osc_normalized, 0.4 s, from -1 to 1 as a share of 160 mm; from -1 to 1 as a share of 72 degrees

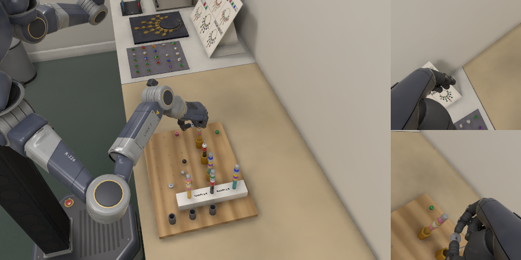R 542 -98 178, 2 4 -100, 95 31 3, 5, tips 18 32 106, 18 60 108, 7 44 67, -10 41 60, -21 40 54. L 505 339 417, 0 0 -100, -100 0 0, 96, tips 15 12 123, 21 -106 124, 4 -106 125, -13 -107 122, -28 -104 102. Base. Camera 390 -814 974, 15 65 -74, 97 -23 -1

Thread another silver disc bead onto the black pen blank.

[0.173, -0.216, -0.018, 0.000, 0.000, 0.000, 0.94, 0.000, 0.000, 0.000, 0.000, 0.000, 0.000, 0.000, 0.000, 0.007, 0.000, 0.000, 0.000, 0.000, 0.000, 0.000, 0.001, -0.005, 0.001, 0.000, 0.000, 0.000, -1.00, 0.000, 0.000, 0.000, 0.000, 0.000, 0.000, 0.000, 0.000, 0.000, 0.000, 0.000, 0.000, 0.000, 0.000, 0.000, 0.000, 0.000, 0.000]
